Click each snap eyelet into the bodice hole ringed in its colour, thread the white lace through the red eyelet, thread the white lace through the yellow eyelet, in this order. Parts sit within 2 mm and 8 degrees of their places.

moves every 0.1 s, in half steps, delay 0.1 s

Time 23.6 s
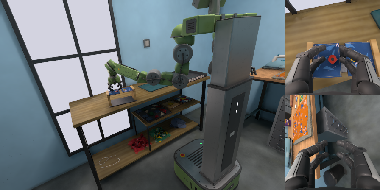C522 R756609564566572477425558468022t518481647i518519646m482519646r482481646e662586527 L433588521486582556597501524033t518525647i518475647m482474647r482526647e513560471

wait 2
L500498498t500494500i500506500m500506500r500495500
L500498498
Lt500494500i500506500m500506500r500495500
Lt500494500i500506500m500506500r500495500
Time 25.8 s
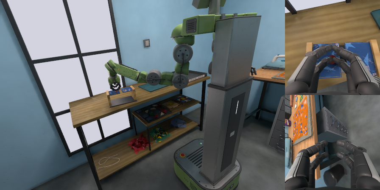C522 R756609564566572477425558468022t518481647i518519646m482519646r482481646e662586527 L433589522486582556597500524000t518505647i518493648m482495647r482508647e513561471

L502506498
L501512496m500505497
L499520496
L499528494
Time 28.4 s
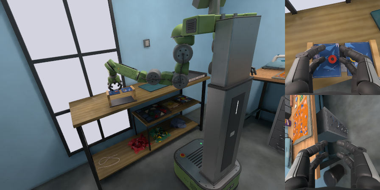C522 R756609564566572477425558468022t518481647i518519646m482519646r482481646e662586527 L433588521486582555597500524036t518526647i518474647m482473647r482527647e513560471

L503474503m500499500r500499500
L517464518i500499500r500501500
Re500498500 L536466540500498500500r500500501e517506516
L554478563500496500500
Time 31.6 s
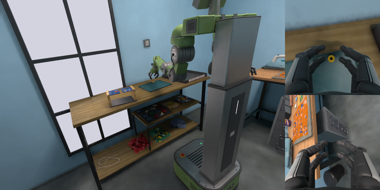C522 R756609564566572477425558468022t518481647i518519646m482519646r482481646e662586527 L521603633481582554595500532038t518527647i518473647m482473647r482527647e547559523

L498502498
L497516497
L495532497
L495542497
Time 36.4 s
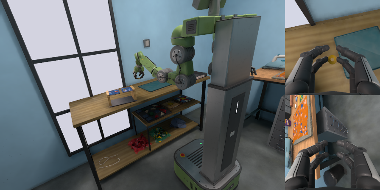C522 R756609564566572477425558468022t518481647i518519646m482519646r482481646e662585527 L480584577485582556597500526016t518517646i518484647m482482647r482519647e535565489

L435490411498502500500
L437498411m500514495r500485495
L437502413
L435508412
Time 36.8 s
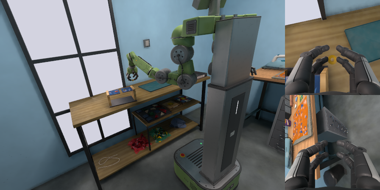C522 R756609564566572477425558468022t518481647i518519646m482519646r482481646e662585527 L464582556486582556597500524016t518517646i518484647m482482647r482519647e530563481

L440508418500500500500m500515495r500484494
L446510425
L456508437
L468506456r500483494
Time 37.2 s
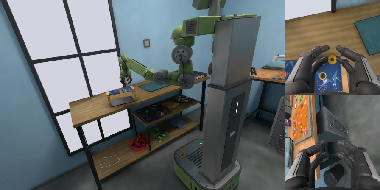C522 R756609564566572477425558468022t518481647i518519646m482519646r482481646e662585527 L451584539487582556597500524016t518517646i518484647m482482647r482519647e525562476

L483502476m500516495
hold
L501500496m500517494r500483493
Lr500482493
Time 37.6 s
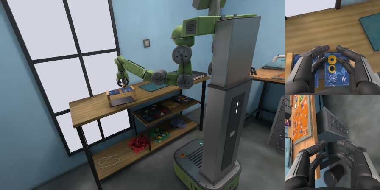C522 R756609564566572477425558468022t518481647i518519646m482519646r482481646e662585527 L448584535486582556597500524016t518517646i518484647m482481647r482518647e523562475

hold
L500498498m500518493
Lr500482493
Lm500519493
Lr500481493
hold
Lm500520492
L502500498
Lr500480492
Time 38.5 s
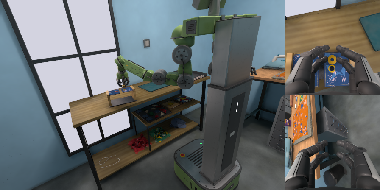C522 R756609564566572477425558468022t518481647i518519646m482519646r482481646e662585527 L448584535486582556597500524016t518517646i518484647m482482647r482518647e524562475

Lm500520492
Lm500521492
hold
L501500496m500521491r500479492
L503504484
Re500498500 L506508473m500522491e506520491
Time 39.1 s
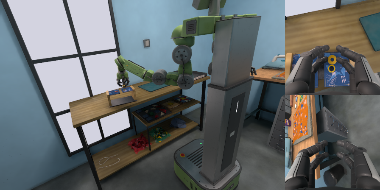C522 R756609564566572477425558468022t518481647i518519646m482519646r482481646e662585527 L448585534486582556597500524016t518517646i518484647m482482647r482518647e524563474

L507512467r500478491
L507514467
L505516477m500522491
L503516488r500477491
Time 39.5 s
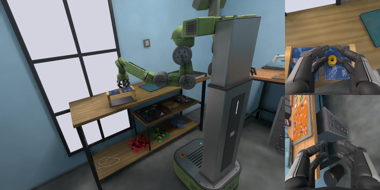C522 R756609564566572477425558468022t518481647i518519646m482519646r482481646e662585527 L450587528486582556597500524016t518517646i518484647m482482647r482518647e526566472

L501516494
L501514496m500523491r500477490
L500508498
L500508498m500523490r500477490
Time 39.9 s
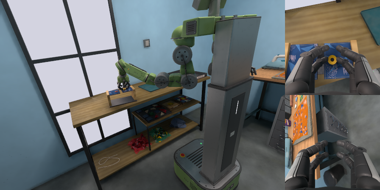C522 R756609564566572477425558468022t518481647i518519646m482519646r482481646e662585527 L450590527486582556597500524016t518517646i518484647m482482647r482518647e527567471

Lm500524490r500476490
hold
Lt500503500i500496500m500521491r500479491
L500504498t500509500i500491500m500515492r500485492
L500500498t500508500m500514492r500487492
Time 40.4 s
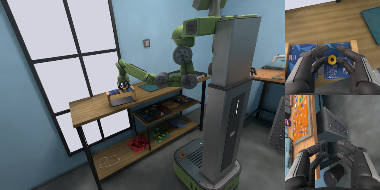C522 R756609564566572477425558468022t518481647i518519646m482519646r482481646e662585527 L450590527486582556597500524020t518518646i518482647m482482647r482518647e527567471

Lm500513493r500488493
Lm500511494r500489494
L500498498m500510495r500490495
Lm500509496r500491496
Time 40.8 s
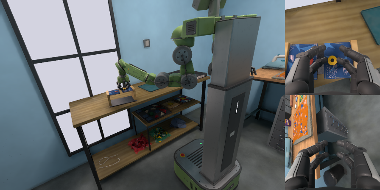C522 R756609564566572477425558468022t518481647i518519646m482519646r482481646e662585527 L450590527486582556597500524034t518525646i518475647m482482644r482519644e527567471

Lm500508498r500492498
Lm500506498r500493498
Lm500505499r500494499
Lm500504499r500495499
Lm500503500r500496500
Lm500502500r500497500
Lm500501501r500498500
Lm500500501r500499500
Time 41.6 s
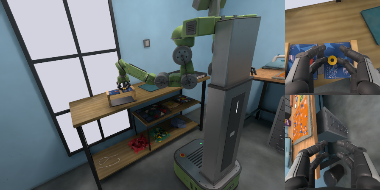C522 R756609564566572477425558468022t518481647i518519646m482519646r482481646e662585527 L450590527486582556597500524034t518525646i518475647m482480645r482520645e527567471

Lm500500501r500500501
Lm500499500r500501501
Lm500498500r500502501
Lm500497500r500503500
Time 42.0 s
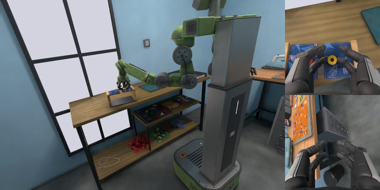C522 R756609564566572477425558468022t518481647i518519646m482519646r482481646e662585527 L450590527486582556597500524034t518525646i518475647m482479646r482520646e527567471

Lm500497501
Lr500504501
Lm500498501
Lm500498500
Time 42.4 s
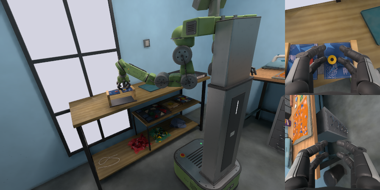C522 R756609564566572477425558468022t518481647i518519646m482519646r482481646e662585527 L450590527486582556597500524034t518525646i518475647m482476647r482524647e527567471

Lm500498500r500502500
hold
Lr500502500
Lr500502500
Le498506500
L500494498
L500486498
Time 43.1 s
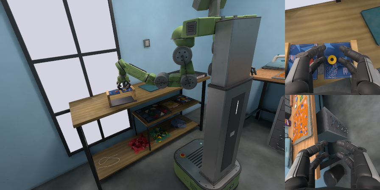C522 R756609564566572477425558468022t518481647i518519646m482519646r482481646e662585527 L450590527486582556597500524034t518525646i518475647m482475647r482525646e527568472

L500484498
L500488498r500499500
hold
hold
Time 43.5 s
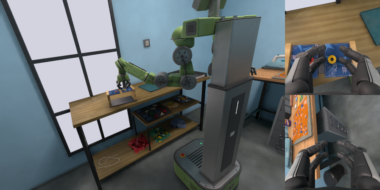C522 R756609564566572477425558468022t518481647i518519646m482519646r482481646e662585527 L450587527486582556597500524034t518525646i518475647m482475647r482525646e526566472

hold
Lt500495500i500505500m500505500r500496500
hold
L500498498t500495500i500505500m500505500r500496500
Lt500495500i500505500m500505500r500496500
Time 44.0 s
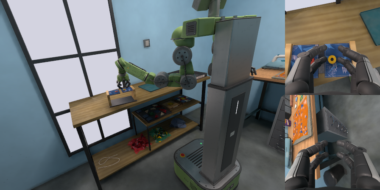C522 R756609564566572477425558468022t518481647i518519646m482519646r482481646e662586527 L450587527486582556597500524025t518520646i518480647m482479647r482521646e526566472

Lt500495500i500505500m500505500r500496500
Lt500495500i500505500m500505500r500496500
Lt500495500i500505500m500505500r500496500
Lt500496500i500505500m500505500r500496500
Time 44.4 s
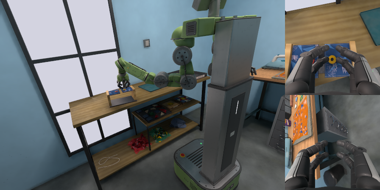C522 R756609564566572477425558468022t518481647i518519646m482519646r482481646e662586527 L450587527486582556597500524012t518514646i518485647m482485647r482517646e526566472

Lt500495500i500505500m500505500r500496500
Lt500496500i500505500m500505500r500496500
Lt500495500i500505500m500505500r500496500
Lt500495500i500506500m500505500r500496500
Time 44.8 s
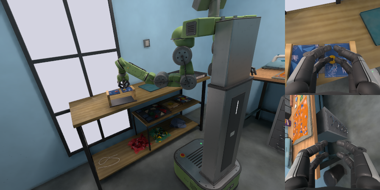C522 R756609564566572477425558468022t518481647i518519646m482519646r482481646e662586527 L450587527486582556597500524001t518508646i518491647m482490647r482512646e526566472

Lt500496500m500505500r500496500
Lm500504500r500495500
Lr500495500
L500500498r500495500
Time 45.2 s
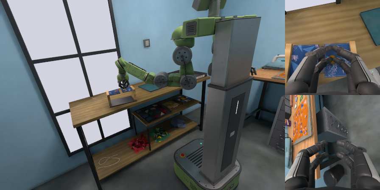C522 R756609564566572477425558468022t518481647i518519646m482519646r482481646e662586527 L450587527486582556597500524000t518506647i518493648m482494647r482508647e526566472

Lt500495498i500508497m500507497r500495498
L500502498
hold
L500502498t500495498
L500502498i500508497
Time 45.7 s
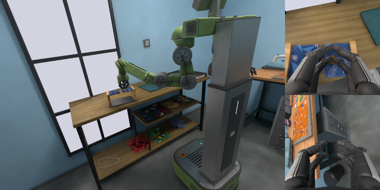C522 R756609564566572477425558468022t518481647i518519646m482519646r482481646e662586527 L450588527486582556597500524000t518506647i518494648m482495647r482508647e526567472

L500502498
L500502498t500496498i500507497
L500504498
L500508498
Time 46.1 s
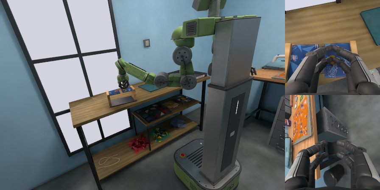C522 R756609564566572477425558468022t518481647i518519646m482519646r482481646e662586527 L450589527486582556597500524000t518506647i518494648m482495647r482508647e526567472

L500514498
L499520496t500496498i500506497r500496498
L499528494
L497534493m500505498
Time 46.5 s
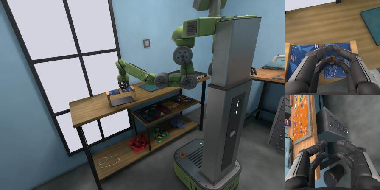C522 R756609564566572477425558468022t518481647i518519646m482519646r482481646e662585527 L450589527485581556597501524000t518506647i518494647m482496647r482507646e527568471

L496542491t500497498r500497499
L496548489m500504498
L496554489i500505497r500497500
L494556489r500498500
